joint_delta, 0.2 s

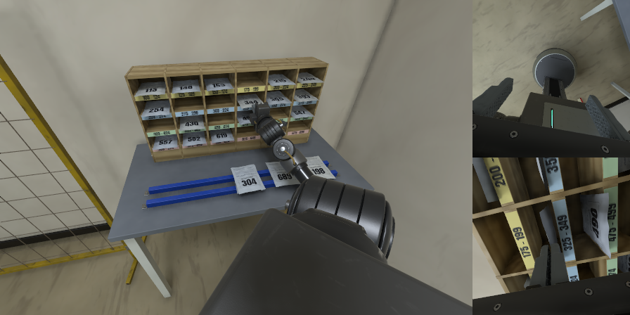R joints -8 42 37 105 3 -38 126, 469 -778 1037, 72 -70 0, 0 0 -100, 3. L joints 162 20 -100 114 -72 68 -170, 300 119 1289, 0 0 -100, 0 -100 0, 110. Torso joints 694. Base. Head -57 39. Camera 98 -72 1401, 43 -65 -63, -83 -55 0

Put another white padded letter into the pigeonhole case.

R534514472438504535497497 L499501501502501500502500 B500500500
